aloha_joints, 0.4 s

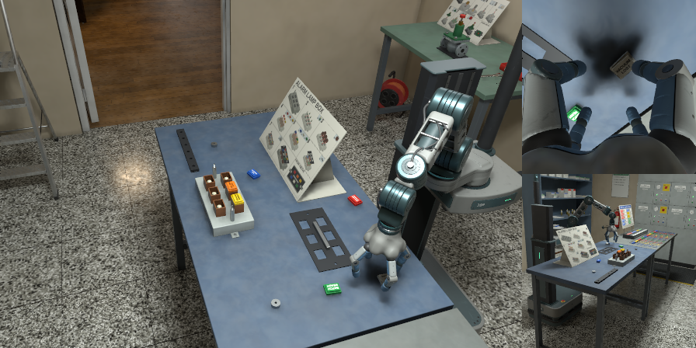R joints 74 -19 30 97 1 52 -50, 340 -501 62, 0 -1 -100, 99 -10 0, 99, tips 0 -59 158, 59 0 158, 0 59 158, -59 0 158. Torso joints 595. Base. Camera 1073 -1106 1045, -76 26 -60, 30 95 3
[1.290, -0.327, 0.516, 1.699, 0.013, 0.916, -0.872, 0.62, 0.000, -0.059, 0.158, 0.059, 0.000, 0.158, 0.000, 0.059, 0.158, -0.059, 0.000, 0.158, 0.595, 0.000, 0.000, 0.000]

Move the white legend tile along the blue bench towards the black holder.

[1.272, -0.365, 0.441, 1.873, 0.001, 0.828, -0.820, 0.62, 0.000, -0.059, 0.157, 0.060, 0.000, 0.158, 0.000, 0.059, 0.158, -0.060, 0.000, 0.158, 0.595, 0.000, 0.000, 0.000]
